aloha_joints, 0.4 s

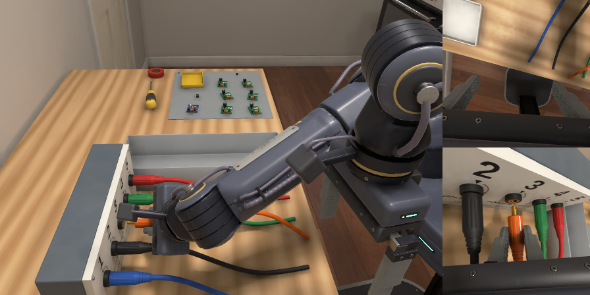R joints -42 86 -49 49 -19 63 38, 670 -83 84, 35 -66 -66, -15 -74 66, 21. L joints -23 19 -10 97 -17 69 21, 437 164 245, 0 0 -100, 0 -100 0, 110. Torso joints 513. Camera 660 405 591, -20 -79 -58, -97 23 1
[-0.410, 0.337, -0.166, 1.702, -0.305, 1.213, 0.373, 1.00, -0.731, 1.508, -0.850, 0.848, -0.332, 1.093, 0.662, 0.19, 0.513]

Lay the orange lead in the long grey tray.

[-0.410, 0.336, -0.166, 1.702, -0.305, 1.213, 0.374, 1.00, -0.774, 1.293, -0.811, 0.994, -0.293, 1.025, 0.610, 0.00, 0.513]
